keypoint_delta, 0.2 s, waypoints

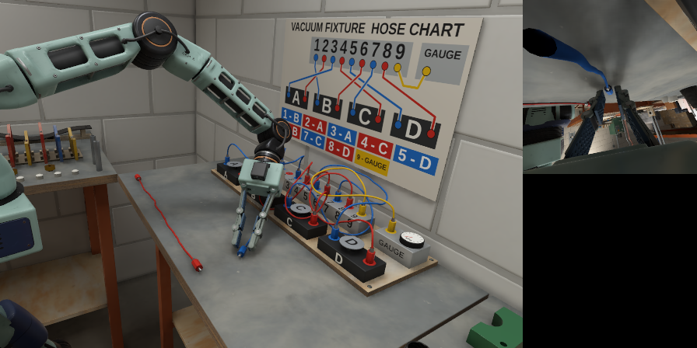R -10 408 667, -20 64 -74, 96 0 -26, 24. Base. Camera 1287, 2 36 93, 100 -6 0

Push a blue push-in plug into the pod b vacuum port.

R499505499523500494478500507 B500500500
